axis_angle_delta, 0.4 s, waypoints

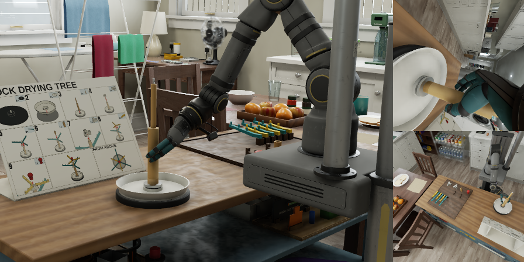R 393 273 110, 60 45 -66, -60 80 0, 38, tips 13 14 105, 17 65 106, 3 64 105. Base. Camera -724 1235 495, 69 -69 -21, -70 -71 2

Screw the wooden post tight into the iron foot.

position: 0.4 -0.2 -0.2; rotation: -0.01 0.00 1.00 49.7; gripper: 3.9; thumb: 0.0 0.0 0.0; index: 0.0 0.0 0.0
base: 0.0 0.0 0.0
